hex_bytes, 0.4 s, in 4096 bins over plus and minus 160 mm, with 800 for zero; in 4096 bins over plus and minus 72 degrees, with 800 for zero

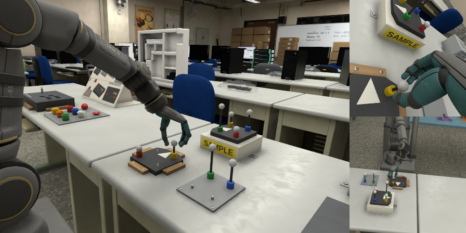R 4 261 642, -1 100 -1, 99 1 11, 27, tips 13 19 105, 17 59 106, 4 59 105. Base. Camera 326, 1 28 96, 100 -2 0

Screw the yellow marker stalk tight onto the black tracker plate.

8087F58038057F349DAA2800800800800800800800800800800800800
